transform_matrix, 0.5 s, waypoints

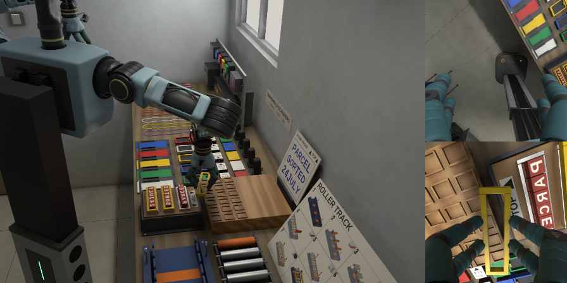R 304 -352 68, 1 -1 -100, -29 96 -1, 31, tips 19 -24 130, 19 24 130, -19 24 131, -19 -23 131. L 352 212 462, 0 0 -100, 0 -100 0, 112, tips 19 66 131, 19 -66 131, -19 -66 131, -19 66 131. Base. Camera -768 -871 911, 79 36 -49, 42 -91 2
right matrix: -0.957 -0.291 0.007 0.304 -0.291 0.957 -0.009 -0.352 -0.004 -0.011 -1.000 0.068; gripper: 0.031; thumb: 0.019 -0.024 0.130; index: 0.019 0.024 0.130; middle: -0.019 0.024 0.131; ring: -0.019 -0.023 0.131
left matrix: 1.000 0.001 -0.003 0.352 0.001 -1.000 0.000 0.212 -0.003 0.000 -1.000 0.462; gripper: 0.112; thumb: 0.019 0.066 0.131; index: 0.019 -0.066 0.131; middle: -0.019 -0.066 0.131; ring: -0.019 0.066 0.131
base: 0.000 0.000 0.000

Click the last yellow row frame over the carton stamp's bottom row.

right matrix: -0.816 -0.578 -0.002 0.239 -0.578 0.816 -0.001 -0.302 0.002 0.000 -1.000 0.060; gripper: 0.016; thumb: 0.019 -0.014 0.127; index: 0.019 0.006 0.125; middle: -0.019 0.007 0.125; ring: -0.019 -0.007 0.125
left matrix: 1.000 0.001 -0.002 0.352 0.001 -1.000 0.000 0.212 -0.002 0.000 -1.000 0.462
